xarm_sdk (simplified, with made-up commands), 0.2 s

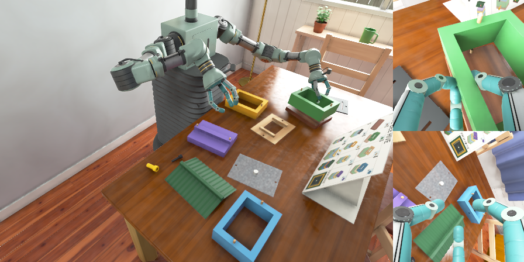R 504 -325 278, 76 -7 -64, 28 -87 42, 50, tips 0 -33 146, 28 17 146, -28 17 146. L 718 302 93, 60 -46 -65, -23 -88 41, 16, tips 0 26 146, 9 -7 141, -7 -9 142. Base. Camera 865 -974 807, -46 58 -68, 77 64 3
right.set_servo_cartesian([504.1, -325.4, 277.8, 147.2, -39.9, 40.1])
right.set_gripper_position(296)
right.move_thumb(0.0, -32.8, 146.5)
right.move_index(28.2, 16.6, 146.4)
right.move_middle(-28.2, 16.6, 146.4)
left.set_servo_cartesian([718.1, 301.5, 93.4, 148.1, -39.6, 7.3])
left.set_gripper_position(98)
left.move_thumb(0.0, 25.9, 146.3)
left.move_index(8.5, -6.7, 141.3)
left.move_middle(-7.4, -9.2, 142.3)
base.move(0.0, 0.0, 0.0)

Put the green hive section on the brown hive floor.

right.set_servo_cartesian([503.9, -325.4, 277.9, 147.1, -39.9, 40.1])
right.set_gripper_position(300)
right.move_thumb(0.0, -33.4, 146.9)
right.move_index(28.8, 17.0, 146.9)
right.move_middle(-28.8, 17.0, 146.9)
left.set_servo_cartesian([718.0, 301.7, 92.9, 147.8, -39.7, 7.2])
left.set_gripper_position(11)
left.move_thumb(1.0, 1.8, 133.5)
left.move_index(2.1, 10.1, 132.7)
left.move_middle(-13.0, 3.4, 141.5)
base.move(0.0, 0.1, 0.0)
